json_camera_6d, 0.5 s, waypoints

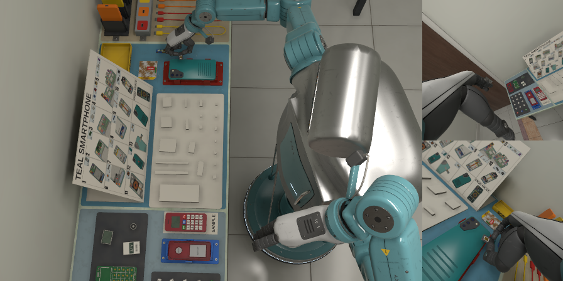R -109 -304 1604, 5 44 90, -99 12 0, 3, tips 18 34 106, 18 59 108, 7 45 65. L 140 161 798, 4 31 95, 97 -24 4, 96, tips 15 12 123, 21 -106 124, 4 -106 125. Base. Camera 2296, -4 -32 -95
{"right": {"position": [-0.109, -0.304, 1.604], "rotation": [0.111, 0.890, -0.442, -0.993, 0.121, -0.005], "gripper": 0.003, "thumb": [0.018, 0.034, 0.106], "index": [0.018, 0.059, 0.108], "middle": [0.007, 0.045, 0.065]}, "left": {"position": [0.140, 0.161, 0.798], "rotation": [-0.239, -0.919, 0.313, 0.970, -0.239, 0.041], "gripper": 0.096, "thumb": [0.015, 0.012, 0.123], "index": [0.021, -0.106, 0.124], "middle": [0.004, -0.106, 0.125]}, "base": [0.000, 0.000, 0.000]}

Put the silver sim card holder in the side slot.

{"right": {"position": [-0.116, -0.321, 1.624], "rotation": [-0.106, 0.895, -0.433, -0.994, -0.089, 0.059], "gripper": 0.000, "thumb": [0.018, 0.038, 0.104], "index": [0.019, 0.057, 0.106], "middle": [0.007, 0.045, 0.065]}, "left": {"position": [0.140, 0.161, 0.798], "rotation": [-0.239, -0.919, 0.313, 0.970, -0.239, 0.041], "gripper": 0.096, "thumb": [0.015, 0.012, 0.123], "index": [0.021, -0.106, 0.124], "middle": [0.004, -0.106, 0.125]}, "base": [0.000, 0.000, 0.000]}
